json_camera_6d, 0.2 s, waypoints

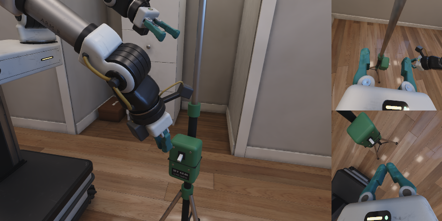R -4 73 470, 31 73 61, 62 33 -71, 0. L 7 -202 575, 76 64 -15, -46 35 -82, 72. Camera 904, 2 -91 -41
{"right": {"position": [-0.004, 0.073, 0.470], "rotation": [0.723, -0.596, 0.351, 0.617, 0.328, -0.715], "gripper": 0.000}, "left": {"position": [0.007, -0.202, 0.575], "rotation": [0.466, -0.686, -0.558, -0.459, 0.352, -0.816], "gripper": 0.072}}

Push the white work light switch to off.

{"right": {"position": [-0.004, 0.072, 0.470], "rotation": [0.725, -0.596, 0.343, 0.614, 0.336, -0.714], "gripper": 0.000}, "left": {"position": [0.006, -0.203, 0.575], "rotation": [0.461, -0.688, -0.560, -0.464, 0.351, -0.813], "gripper": 0.072}}
